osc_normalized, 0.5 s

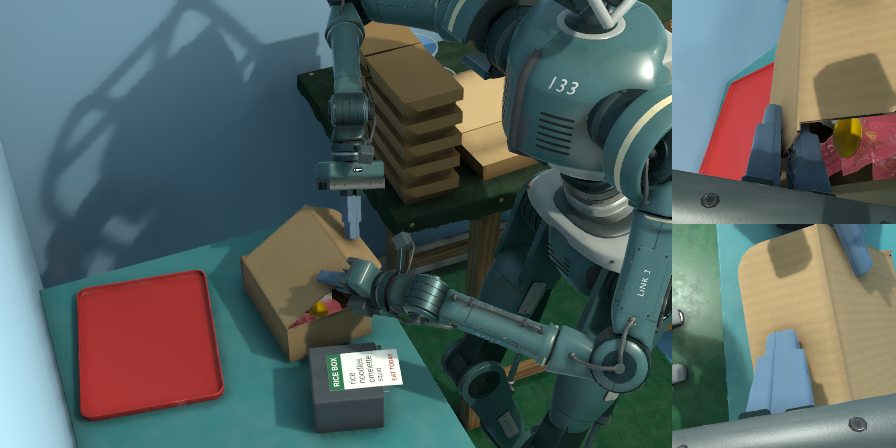R 373 -150 150, 29 52 -81, 95 -3 32, 0. L 454 -87 127, 38 -87 -32, -53 9 -85, 6. Base. Camera 1029 1114 1349, -34 -69 -64, -88 47 -4

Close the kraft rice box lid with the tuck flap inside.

[0.111, -0.003, -0.098, 0.000, 0.000, 0.000, 1.00, 0.000, 0.000, 0.000, 0.000, 0.000, 0.000, 1.00, 0.000, 0.000, 0.000]
